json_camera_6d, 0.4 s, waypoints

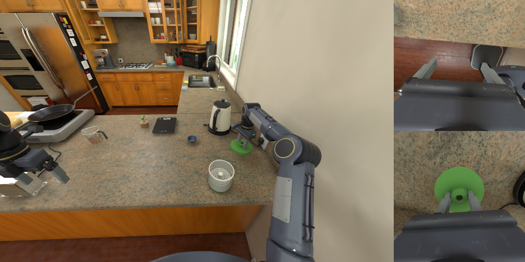R 269 73 783, 0 80 60, -41 -55 73, 41. L -495 160 430, 0 80 60, 100 -2 2, 110. Base. Head -2 37. Camera 1529, 0 -80 -60
{"right": {"position": [0.269, 0.073, 0.783], "rotation": [-0.913, 0.247, -0.325, -0.409, -0.549, 0.729], "gripper": 0.041}, "left": {"position": [-0.495, 0.160, 0.430], "rotation": [-0.031, -0.600, 0.799, 1.000, -0.019, 0.025], "gripper": 0.110}, "base": [0.000, 0.000, 0.000], "head": [-0.031, 0.644]}

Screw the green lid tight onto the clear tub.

{"right": {"position": [0.221, 0.063, 0.695], "rotation": [-0.548, 0.502, -0.669, -0.837, -0.329, 0.438], "gripper": 0.030}, "left": {"position": [-0.495, 0.161, 0.430], "rotation": [-0.031, -0.601, 0.798, 1.000, -0.019, 0.024], "gripper": 0.110}, "base": [0.000, 0.000, 0.000], "head": [-0.031, 0.644]}
